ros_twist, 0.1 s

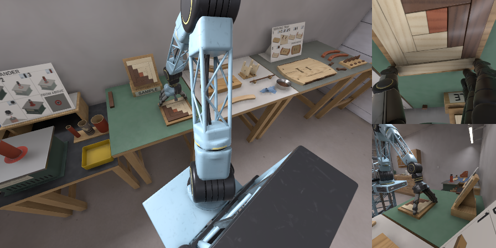R 667 -251 42, 26 -9 -96, 43 90 3, 152, tips 0 -98 173, 30 98 175, 0 85 180, -30 86 180. Base. Camera -1 156 748, 48 -38 -79, -62 -78 0

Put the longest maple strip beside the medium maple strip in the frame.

twist: {linear: {x: 0.000, y: 0.000, z: 0.000}, angular: {x: 0.00, y: 0.00, z: 0.00}}
gripper: {position: 0.152}
thumb: {thumb_x: 0.000, thumb_y: -0.040, thumb_z: -0.030}
index: {index_x: 0.000, index_y: 0.080, index_z: -0.040}
middle: {middle_x: 0.000, middle_y: 0.000, middle_z: 0.000}
ring: {ring_x: 0.000, ring_y: 0.000, ring_z: 0.000}
cmd_vel: {linear: {x: 0.000, y: 0.000}, angular: {z: 0.00}}
